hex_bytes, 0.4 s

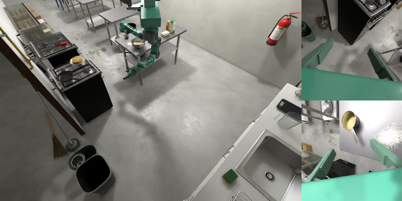R -469 1189 2304, -16 82 54, 78 44 -44, 104. L -304 1108 1219, -75 63 21, 22 -6 97, 104. Base. Camera 2154, -2 79 61, 100 2 0

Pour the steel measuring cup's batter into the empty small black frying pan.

A437F09F570F99B2D6000800800800800800800000800800800
